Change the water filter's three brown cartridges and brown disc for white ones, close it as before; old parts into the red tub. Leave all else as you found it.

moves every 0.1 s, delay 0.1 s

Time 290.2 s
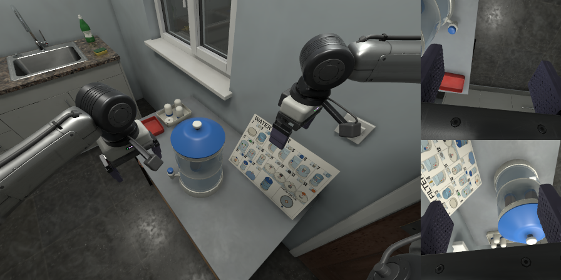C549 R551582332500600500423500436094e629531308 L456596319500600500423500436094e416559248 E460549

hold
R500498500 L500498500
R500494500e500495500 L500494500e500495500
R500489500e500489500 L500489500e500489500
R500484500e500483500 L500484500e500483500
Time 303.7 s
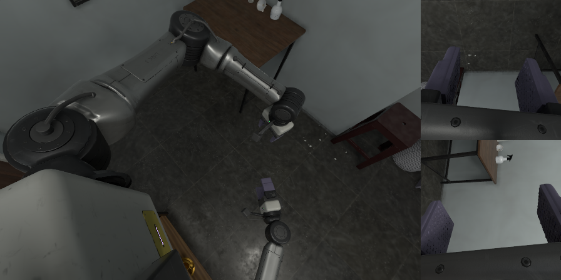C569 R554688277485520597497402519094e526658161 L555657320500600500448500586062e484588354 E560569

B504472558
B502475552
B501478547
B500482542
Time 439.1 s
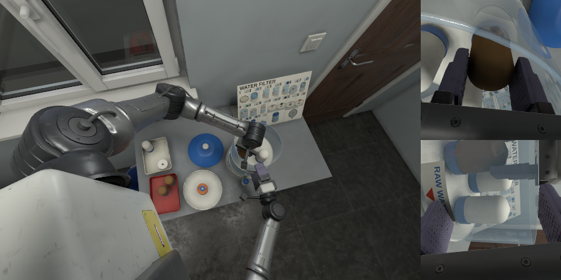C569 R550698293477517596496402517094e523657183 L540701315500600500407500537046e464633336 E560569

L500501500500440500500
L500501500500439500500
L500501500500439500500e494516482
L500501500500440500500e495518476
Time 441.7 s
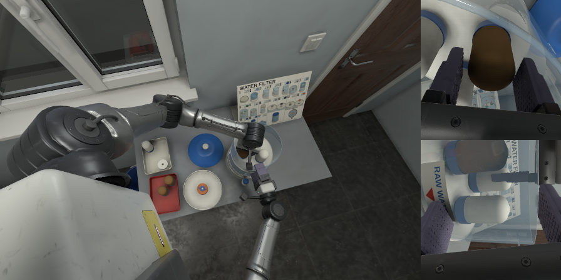C569 R550698292477517596496402517094e523657183 L540701314500600500408500539056e461639331 E560569

L499500500500561500500
L499501499500561501500
L500500500500560501500
L500500500499560500500e510483512
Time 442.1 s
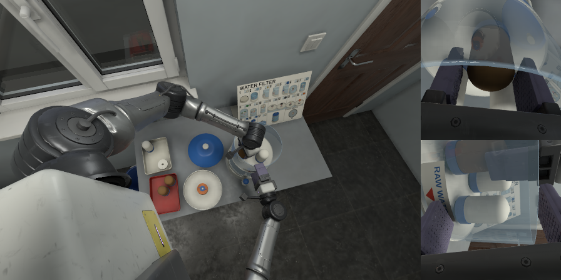C569 R550698292477517596496402517094e523657183 L540701315500600501474499596056e465632338 E560569

L500500499499561500500
L499500500500561500500
L499501499500560500500
L499500499500560500500
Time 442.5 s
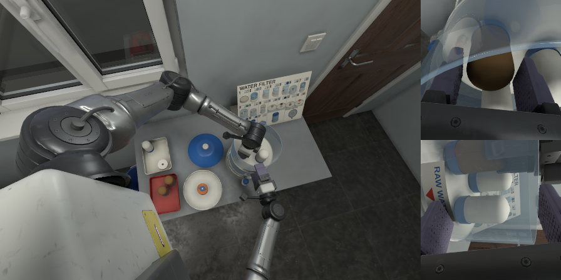C569 R550698292477517596496402517094e523657183 L540701315500600500559500580056e469625342 E560569

L500500499500560500500
L500500500500560500500
L500500500500560500500e512485507
L500500499500561500500
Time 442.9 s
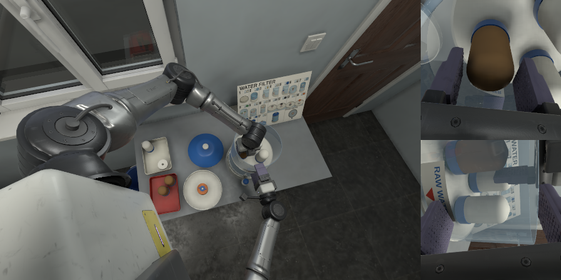C569 R550698292477517596496402517094e523657183 L540701315500600500600500504056e473620345 E560569

L500500499500561500500
L499500499500561500500
L499500500500560500500
L499500499500560500500
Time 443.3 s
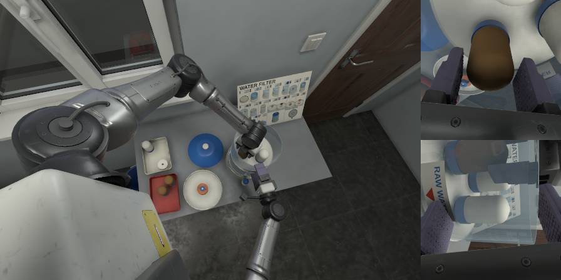C569 R550698292477517596496402517094e523657183 L540701315500600500565500424056e477614348 E560569

L500500499500561500500
L500500500500560500479e513486502
L499501500500543500500
L499500500500519500500
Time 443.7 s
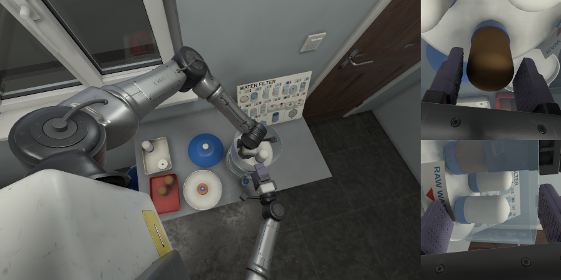C569 R550698292477517596496402517094e523657183 L540701315500600500484500401056e482608349 E560569

hold
hold
hold
L500501500500499500500
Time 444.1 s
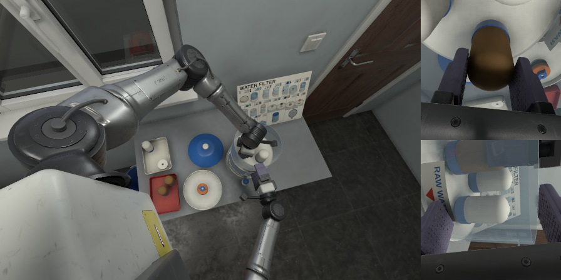C569 R550698292477517596496402517094e523657183 L540701315500600500476500403046e482607349 E560569

L500501500500482500500
L500501500500457500500
L500501500500443500500
L500501499500439500500
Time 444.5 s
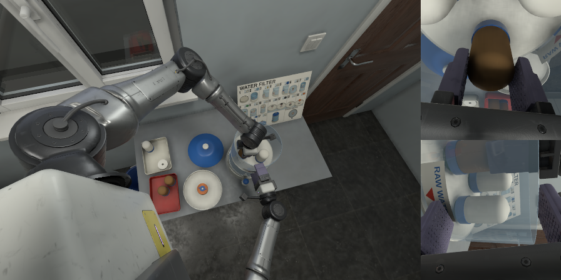C569 R550698292477517596496402517094e523657183 L540701315500600500516500401046e481609349 E560569

L500501499500438500500
L500501499500439500500e492511497
L500501499500439500500
L500501499499439500500
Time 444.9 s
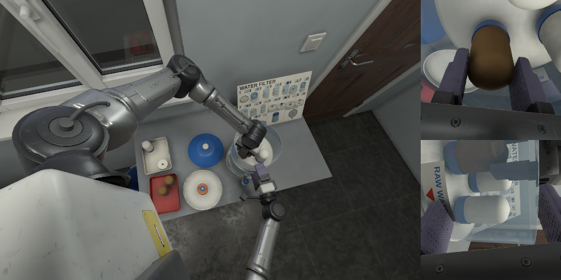C569 R550698292477517596496402517094e523657183 L540700315500600500587500451046e477614347 E560569

L500501499499439500500
L500501499500439500500
L500501499500439500500
L500501499500439500500e492512493
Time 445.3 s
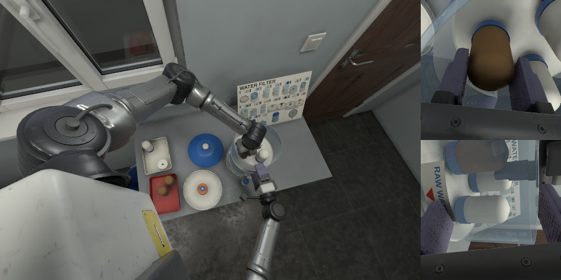C569 R550698292477517596496402517094e523657183 L540700315500600500593500538046e472620345 E560569

L500501499500439500500
L500501499500439500500
L500501499500439500500
L500501499500440499500
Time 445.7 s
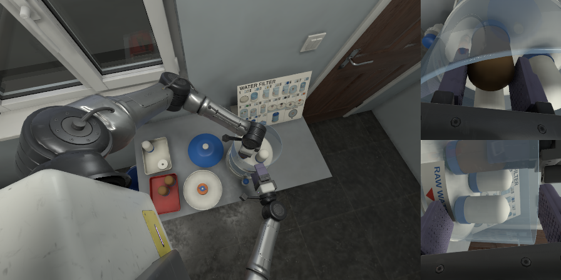C569 R550698292477517596496402517094e523657183 L540700315500600500528500596046e468626342 E560569

L500501499500439499500e492514490
L500501500500439500500
L500501500500440500500
L500501500500439500500
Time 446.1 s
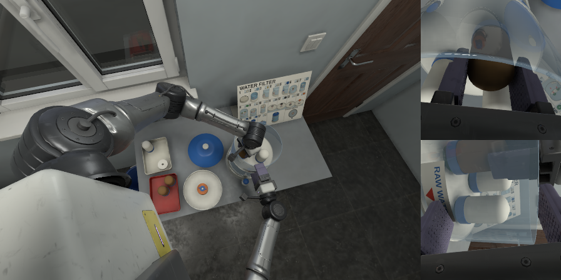C569 R550698292477517596496402517094e523657183 L540700315500600500441500581046e465632338 E560569

L500501500500440500500
L500501500500440500500e494515484
L500501500500440500500
L500501500500439500500
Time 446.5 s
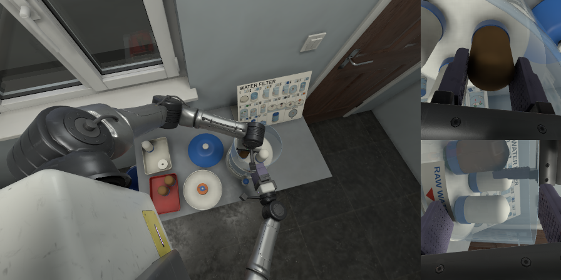C569 R550698292477517596496402517094e523657183 L540700315500600500400500505046e461639331 E560569

L500501500500439500500
L500501500500440500500e496515477
L500501500500440500500
L501500500500440500500e499521461
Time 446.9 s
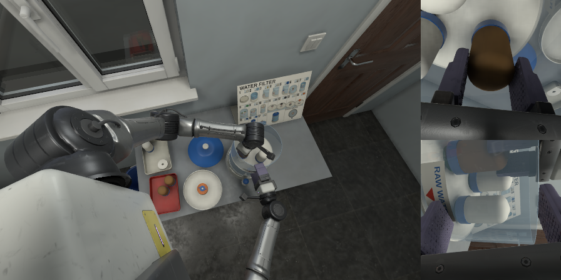C569 R550698292477517596496402517094e523657183 L540700315500600500434500425046e459646321 E560569

L500501500500457500500e500519462
L499501499500481500500
hold
hold
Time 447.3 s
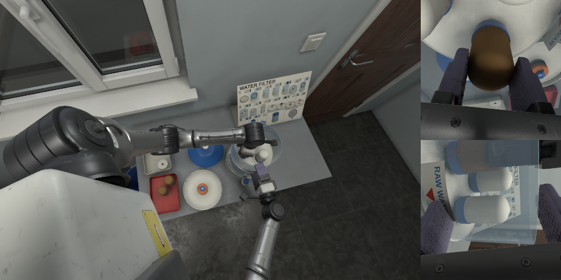C569 R550698292477517596496402517094e523657183 L540700315500600500478500402046e458653309 E560569

L500501500500500500510
hold
hold
hold
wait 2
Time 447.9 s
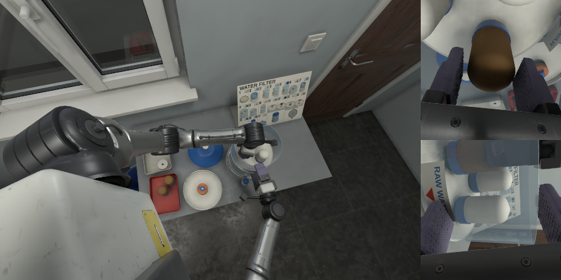C569 R550698292477517596496402517094e523657183 L540700315500600500478500402056e458653309 E560569

L499500499500508500500
L499500499500530500500
L500500500500550500500
L500500500500559500500
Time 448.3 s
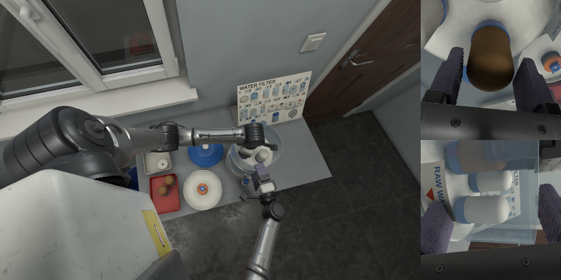C569 R550698292477517596496402517094e523657183 L540700315500600500451500413056e458651311 E560569

L499500499500561500500e502483530
L499500499499561500500
L500500500499560500500
L500500500500560500500
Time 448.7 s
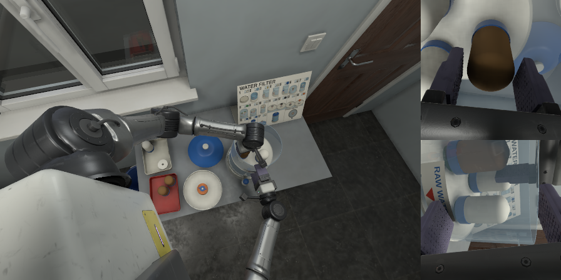C569 R550698292477517596496402517094e523657183 L540700315500600500401500485056e459645323 E560569

L500500500500560500500
L499500500500560500500e507483520
L499500499500561500500
L500500499500560500500
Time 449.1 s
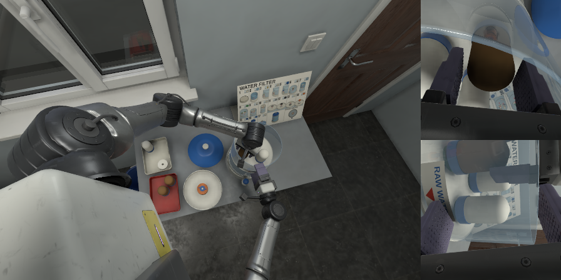C569 R550698292477517596496402517094e523657183 L540700315500600501426500568056e462638332 E560569

L500500499500560501500
L500500500500560501500
L499500500499561500500
L499501500499561500500e509483513
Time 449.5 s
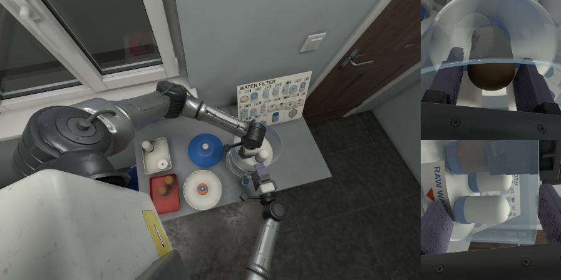C569 R550698292477517596496402517094e523657183 L540700315500600500507500600056e465631338 E560569

L499501499500560500500
L500500500500560500500
L499500499500561500500
L500500500500561500500
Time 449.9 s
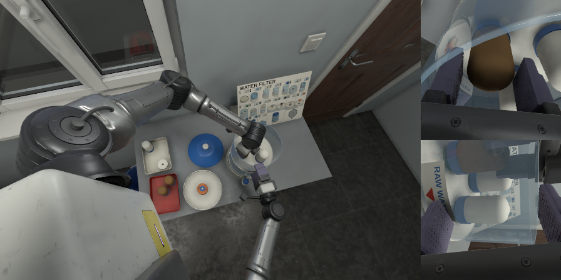C569 R550698292477517596496402517094e523657183 L540701315500600500582500557056e469625343 E560569

L500500499500560500500
L500500499500560500500
L499500499500560500500e511485507
L499500500500560500500
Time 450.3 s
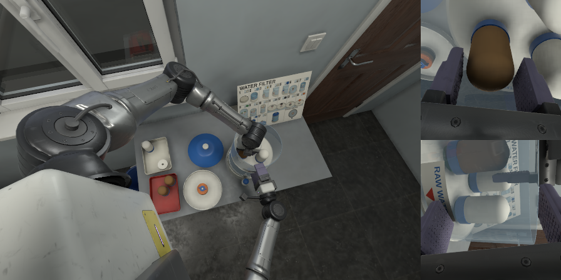C569 R550698292477517596496402517094e523657183 L540701315500600500596500471056e473619346 E560569

L500500500500560500500
L500500499500561500500
L500500499500561500500
L499500499500561500500
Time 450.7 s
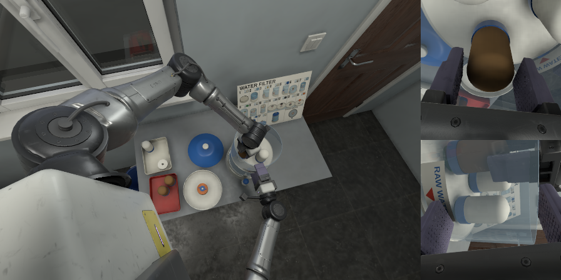C569 R550698292477517596496402517094e523657183 L540700315500600500536500407056e477613348 E560569

L499500500500553500479
L500500500500531500500
hold
hold
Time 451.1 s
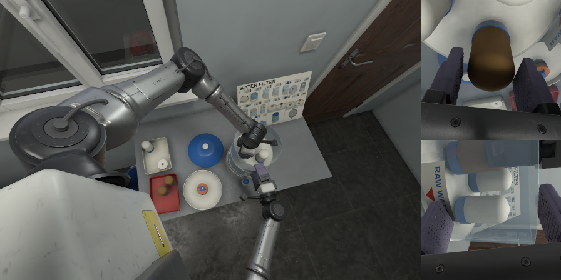C569 R550698292477517596496402517094e523657183 L540700315500600500476500403055e480609349 E560569

hold
hold
L499501500500492500500
L499501500500470500500
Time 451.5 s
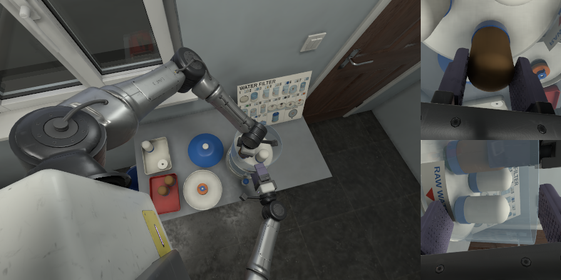C569 R550698292477517596496402517094e523657183 L540700315500600500478500403046e480609349 E560569

L499501500500450500500e494508498
L499501499500441500500
L499501499500439500500
L499501499500440500500
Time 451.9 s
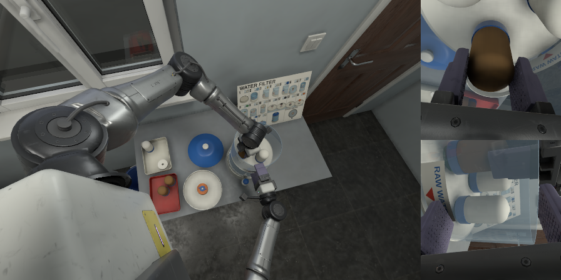C569 R550698292477517596496402517094e523657183 L540700315500600500548500412046e478613348 E560569

L499501499500439500500
L499501499499439500500
L500501499499440500500
L500501498500440500500e493511494
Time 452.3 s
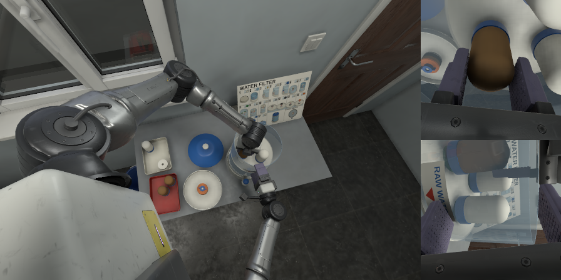C569 R550698292477517596496402517094e523657183 L540700315500600500599500483046e473619346 E560569

L500501498500439500500
L500501499500439500500
L500501499500440500500
L500501499500440500500
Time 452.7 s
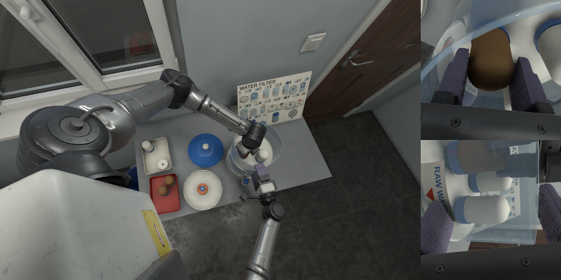C569 R550698292477517596496402517094e523657183 L540700315500600500574500567046e470624343 E560569

L501501499500440499500
L501501499500439499500
L501501499500439499500e493514490
L501501499500440499500
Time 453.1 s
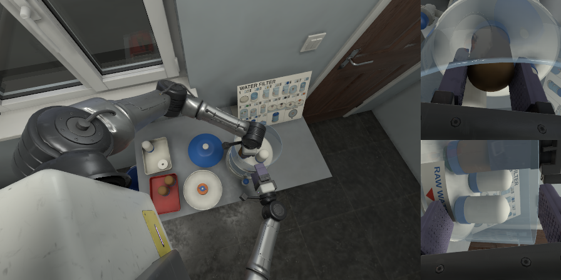C569 R550698292477517596496402517094e523657183 L540700315500600500494500600046e465631339 E560569

L501501500500440500500
L501501500500439500500
L501501500500439500500
L501501500500440500500
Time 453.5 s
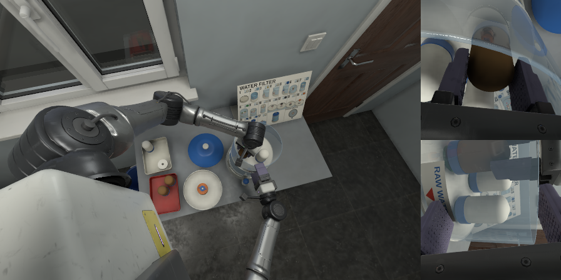C569 R550698293477517596496402517094e523657183 L540700314500600500418500557046e462637333 E560569

L500501500501439500500e495515481
L500501500501439500500
L500501500500439500500
L500501500500440500500
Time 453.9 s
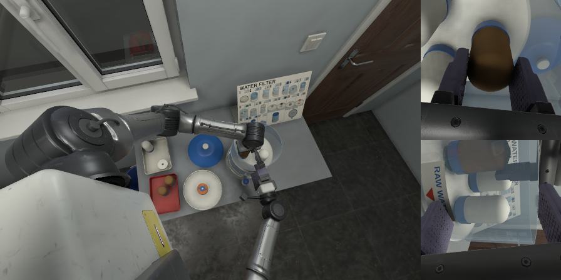C569 R550698292477517596496402517094e523657183 L540700314500600500404500471046e459644325 E560569

L500501500500440500500e498515474
L500501500500439500500
L500501500500446500500e501517463
L499501499500469500500
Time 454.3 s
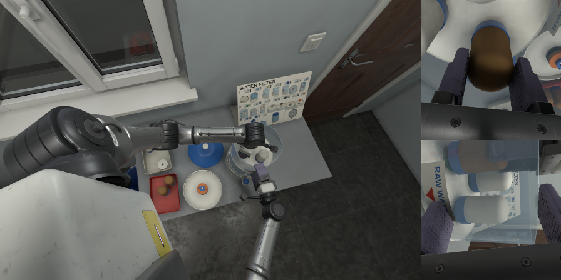C569 R550698293477517596496402517094e523657183 L540700315500600500462500408046e458651313 E560569

hold
L499501500
hold
L499500500e501501497
L499498500e501502494
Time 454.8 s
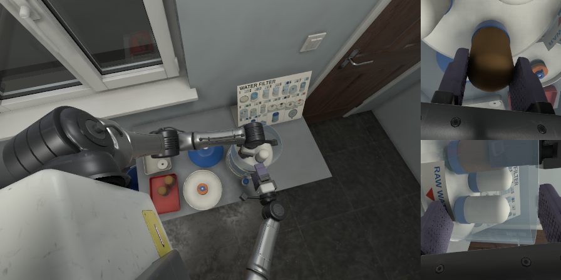C569 R550698292477517596496402517094e523657183 L540700315500600500479500402046e458654306 E560569

L499496499e501501494
L500496499e501500497
hold
hold
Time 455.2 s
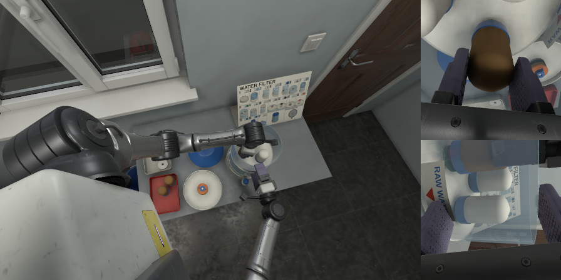C569 R550698292477517596496402517094e523657183 L540699315500600500478500402046e459654304 E560569

L499488499500507500500
L499475500500516500500
L500460501500526500500
L500449500500533500500
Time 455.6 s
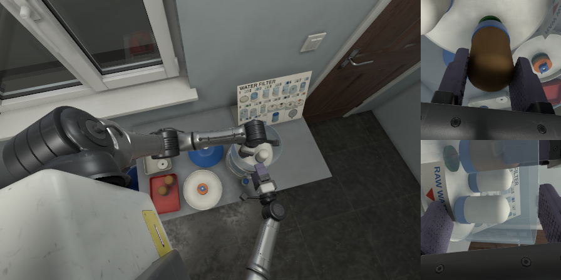C569 R550698292477517596496402517094e523657183 L540694315500600500467500406046e458653307 E560569

L497443499500538500500e504483534
L491446497500541500500e501477543
L475462494500543501500e484468554
L457479489500544501500e468459560
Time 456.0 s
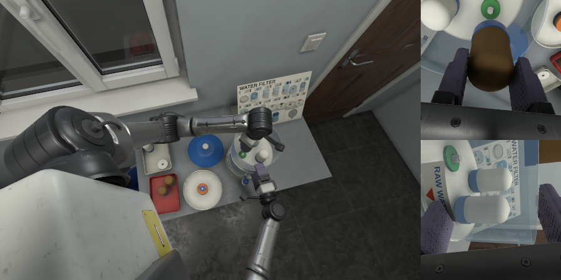C569 R550698292477517596496402517094e523657183 L538671314501600501423501436046e459646321 E560569

L445494487499541501500e458457554
L443503485499539501500e456466537
L444514485499539501500e456476521
L447522485499538501500e458482512
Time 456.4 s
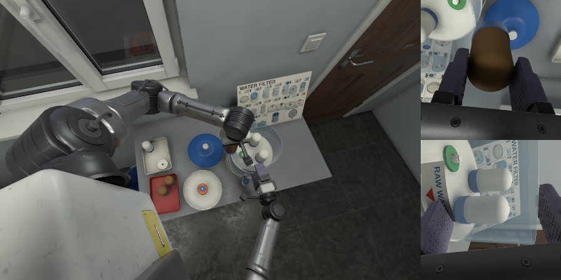C569 R550698292477517596496402517094e523657183 L518666310501600501400501492046e444630342 E560569

L449526486499538501500
L450527486499538501500
L451528486500537500500
L451528486500537500500
